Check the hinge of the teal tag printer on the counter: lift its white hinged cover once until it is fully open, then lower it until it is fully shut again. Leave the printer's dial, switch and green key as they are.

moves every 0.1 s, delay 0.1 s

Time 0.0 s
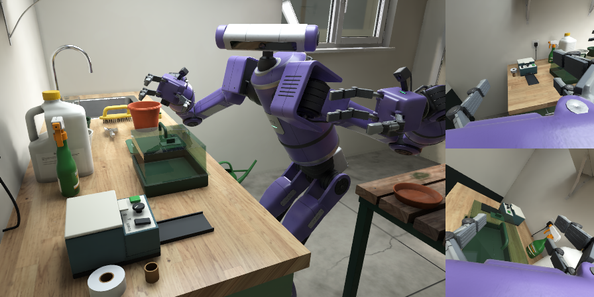C521 R451556502496508400410456500128e462603629 L567546416404507474473490596128e655587497

hold
L493502499502501500500
L483504496505502501500
L469507493509503502500
L458510491512505503500
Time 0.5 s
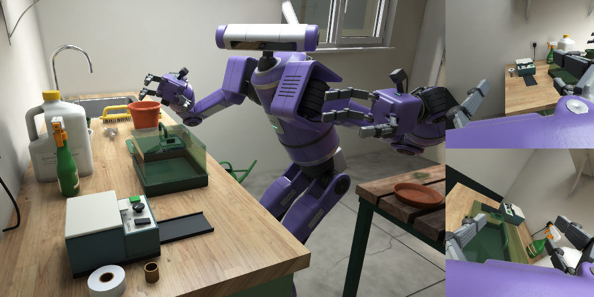C521 R451556502496508400410456500128e462603629 L559548414403507478477482596128e655585492

L452511489514505504500
L450512489515504504500
L450512490515503504500
L451511490515501505500
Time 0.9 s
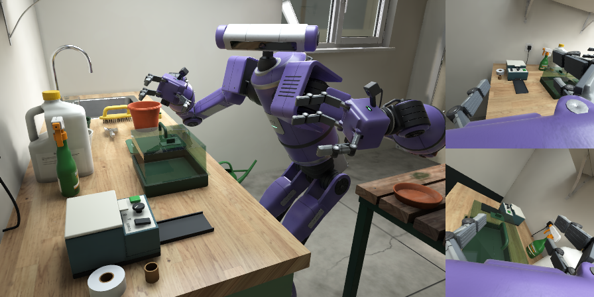C521 R451556502496508400410456500128e461603629 L538553409401505486485460590128e654580474

L451511489516500505500
L450511489516499505500
L451511489517498505500
L451511489517497505500
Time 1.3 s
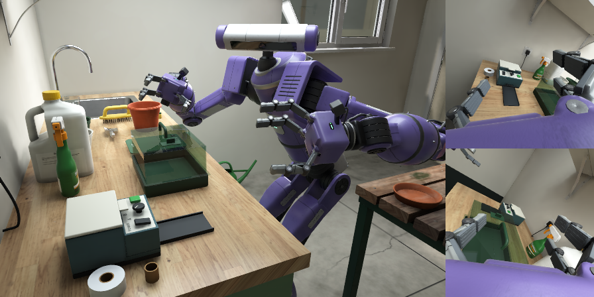C521 R451556502496508400410456500128e461603629 L515558405401501487489437577128e649573454

L453511490517496504500
L455511490518495503500
L457510490518493503500
L459509491517493502500
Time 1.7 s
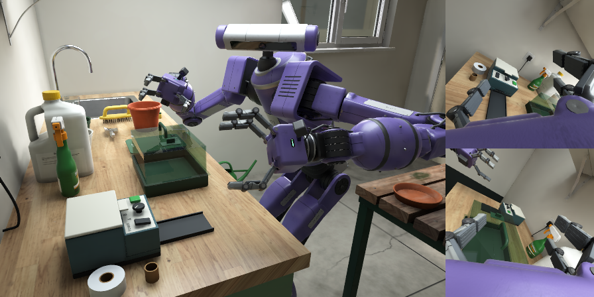C521 R451556502496508400410456500128e461603629 L495563400402499480489418557128e637561434

L461509491517493501500
L463508491517492500500
L466508493517492499500
L468508494517492498500
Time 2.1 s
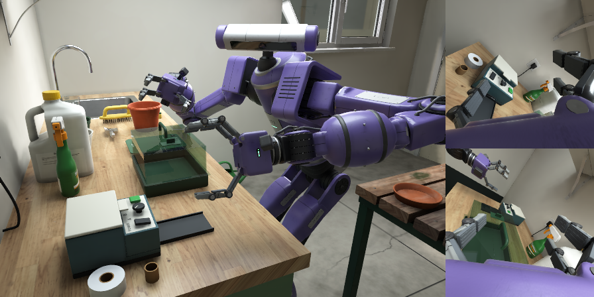C521 R451556502496508400410456500128e461603629 L479566397405506470485406532128e620546419

L470507493517492497500
L471507494517493496500
L474507495516493496500
L477506496515494496500
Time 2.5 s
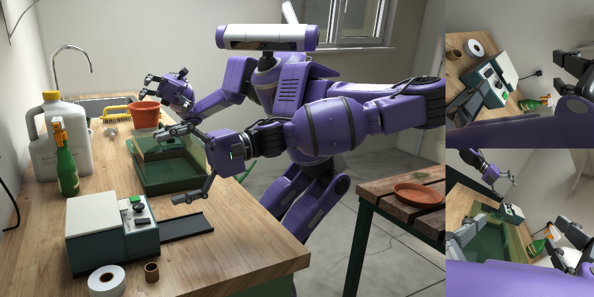C521 R451556502496508400410456500128e462603629 L466570394409519463478403505128e603536412

L482504497513495496500
L487502498509497497500
L493502499505498498500
hold
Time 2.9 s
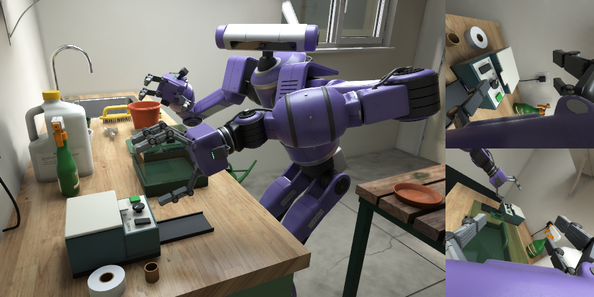C521 R451556502496508400410456500128e462603629 L460571393412529462473404489128e595533410

hold
L499500500
L491503498499500502500
L482507495499500504500
L479508493498500504500
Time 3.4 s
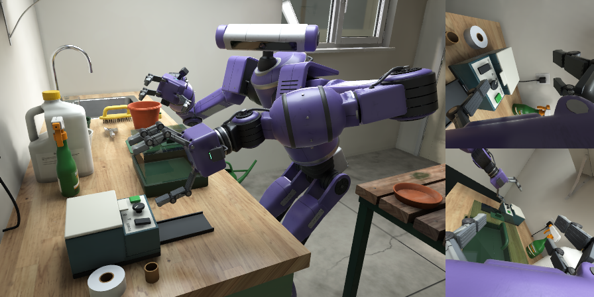C521 R451556502496508400410456500128e462603629 L457572392412527462475404489128e591532409

L480507492498500504500
L484505493498500505500
L487504494497500506500
L492503496496500509500
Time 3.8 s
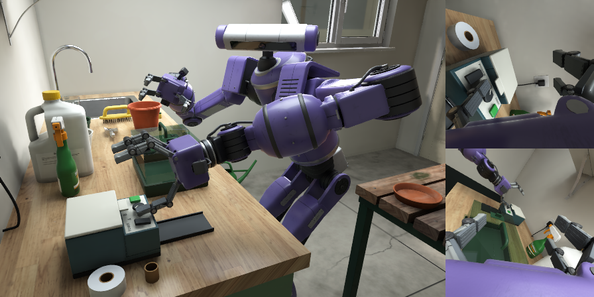C521 R451556502496508400410456500128e461603629 L449575389410519461482402492128e581531407

L497501499495500511500
L502498501494500513500
L506496503494500514500
L507497503495500513500
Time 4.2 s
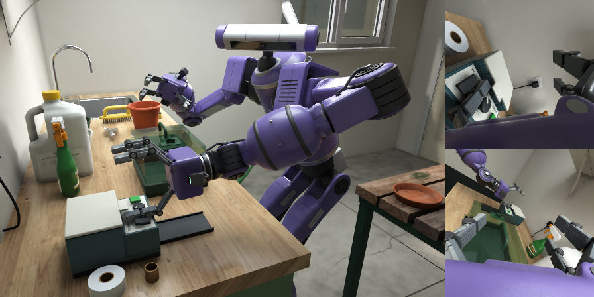C521 R451556502496508400410456500128e461603629 L448575389408500460500400500128e576531407

L505499503495500511500
L504500502496500510500
L503501501497500509500
L501502501497500507500
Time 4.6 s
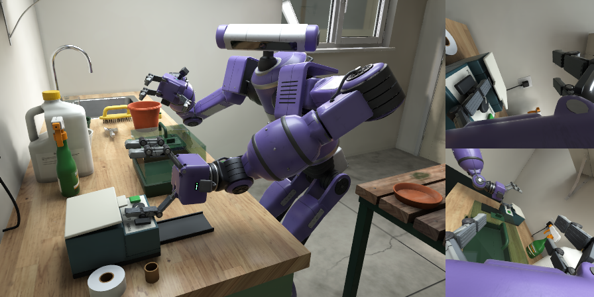C521 R452556502496508400410456500128e462603629 L451573390409484461515401507127e573531407

L499502500498500505500
L497498498
L495492497500499500500
L492484497501499497500
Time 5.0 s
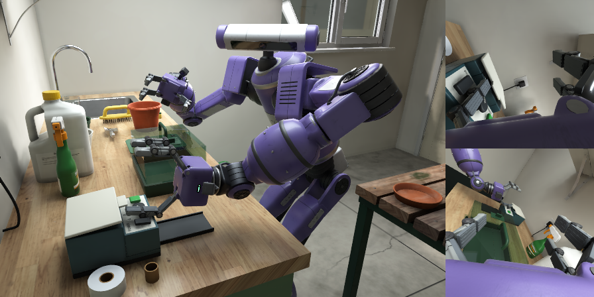C521 R451556502496508400410456500128e462603629 L451572390410480461518402508128e573531407

L491477498503499495500
L486471498504500492500
L479469497505500489500
L473469495505500488500
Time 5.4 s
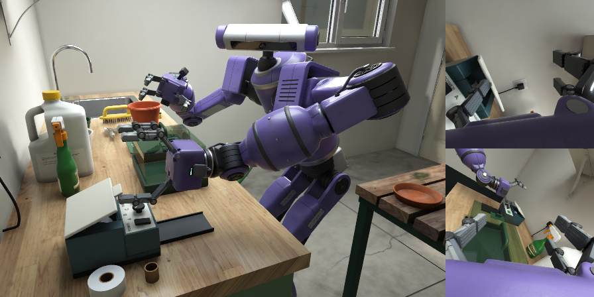C521 R451556502496508400410456500128e462603629 L446561389409492460507400503128e578530407

L468471493505500488500
L464475489506500487500
L462481486506500487500
L462487484506500488500e460473511
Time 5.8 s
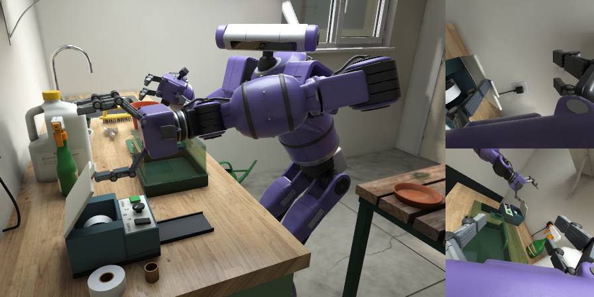C521 R451556502496508400410456500128e461603629 L431549385409513460488401495128e568524409

L463493484505500489500e457469516
L468497485504500490500e459474517
L474502488504499491500e463479518
L482503490503499493500e470484516
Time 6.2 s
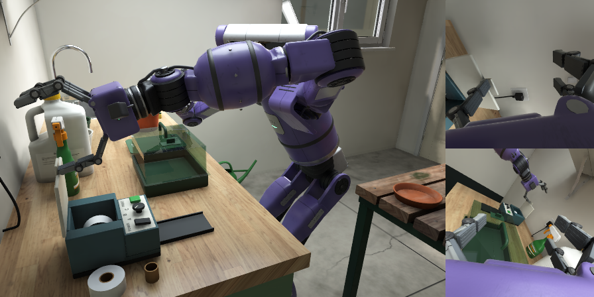C521 R451556502496508400410456500128e461603629 L416547379412531463472405488128e550512416

L487503493501499496500
L492502495500499498500
L496503497501499498500e492499503
L500503499501500498500
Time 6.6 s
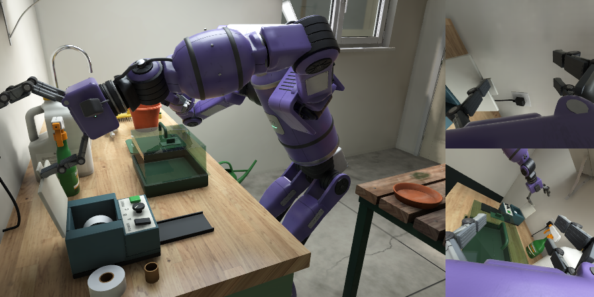C521 R451556502496508400410456500128e461603629 L410547376415537463466407485128e543509420

L503503500
hold
L501501500
hold
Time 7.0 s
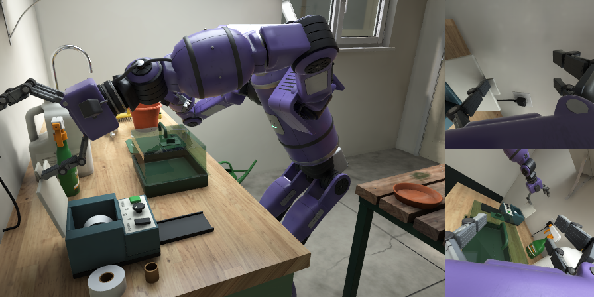C521 R451556502496508400410456500128e461603629 L411548376415538463465408485128e544509420

hold
L503508502502500496500e501503498
L507518503503500492500e501505497
L508527503504500489500e498505498
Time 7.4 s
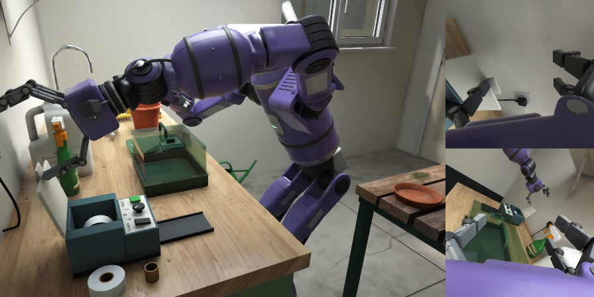C521 R451556502496508400410456500128e461603629 L412551377417542464461409483128e544511419

L508532503506500487500
L508535503506500486500
L509535504506500486500
L511530506506500488500
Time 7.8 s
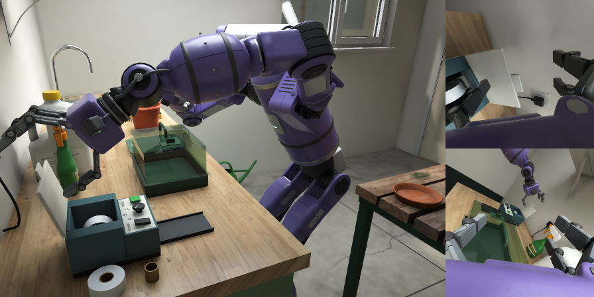C521 R451556502496508400410456500128e461603629 L416565378427561468444420476128e540513419

L513524506505500490500
L516515507503500494500
L519506509501500497500
L524499510501500497500
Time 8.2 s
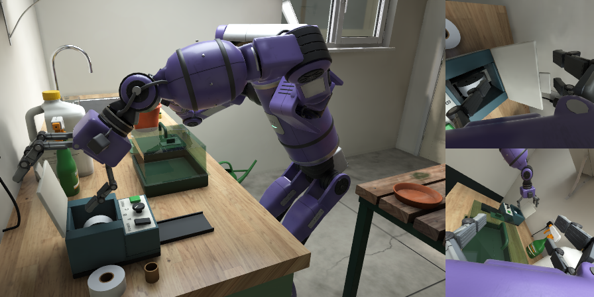C521 R451556502496508400410456500128e461603629 L422574381435571472435429472128e544513417

L528497511502500496500
L531500513503500494500
L533503514503500493500
L535507515503500493500
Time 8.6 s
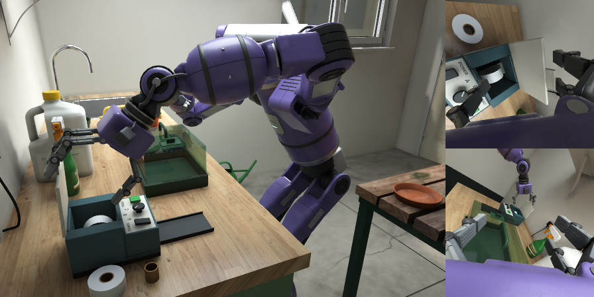C521 R451556502497508400410456500128e462603629 L435573387440576474431435470128e555513414

L535512515503500493500
L532517513503500493500
L527520511503500492500
L521524509503500492500
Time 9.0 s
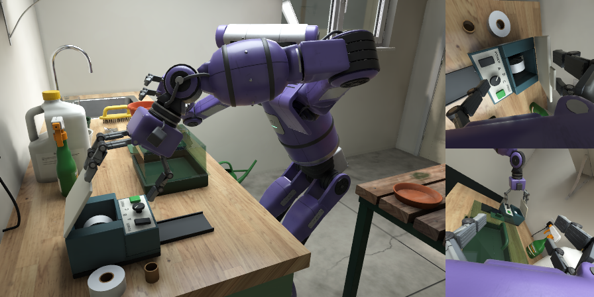C521 R451556502497508400410456500128e462603629 L449579393448582477425443467128e565517412

L515526507503500493500
L509524504503500495500
L505520502502500496500
L503517501501500496500
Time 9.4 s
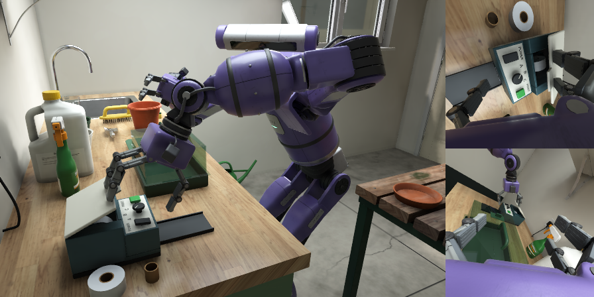C521 R451556502496508400410456500128e461603629 L455590395455587481420451465128e565518411

L502513501501500497500
L502510500501500499500
L501508500
L500507500
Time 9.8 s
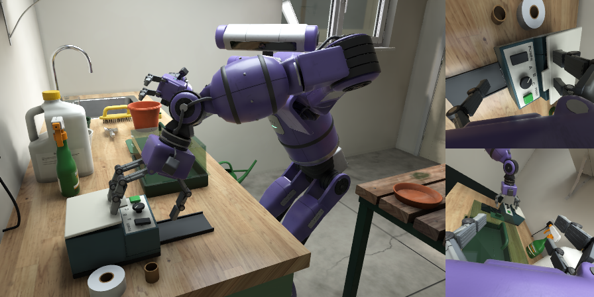C521 R451556502496508400410456500128e461603629 L456595396458589482418455464128e563518411

L500508500
L500510500
L500512501
L501511500
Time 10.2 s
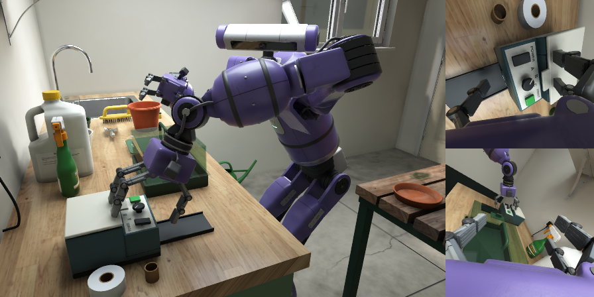C521 R451556502496508400410456500128e462603629 L456597396456588481420452465128e563518411

L501512501
L501512501
hold
hold
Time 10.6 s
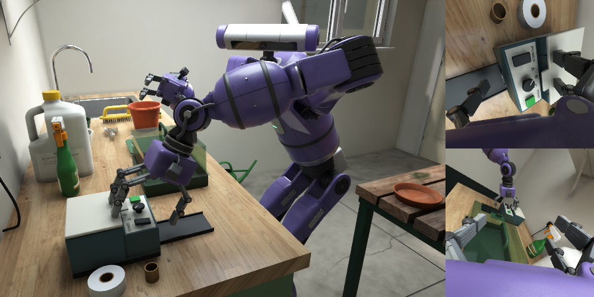C521 R452556502496508400410456500128e462603629 L456597396455587480421450465128e564518411

L502503501
L503493501
L504481502
L507471504
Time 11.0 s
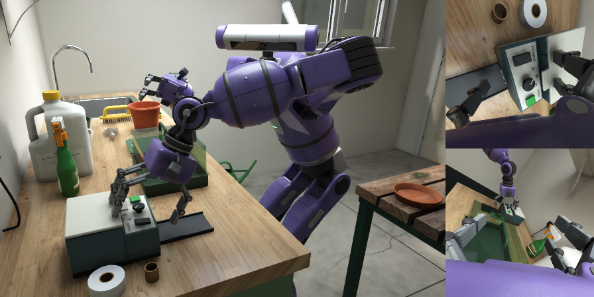C521 R451556501496508400410456500128e461603629 L456595396457589481419453465128e565518411

L514467506
L519466508
L521468509
L521473509
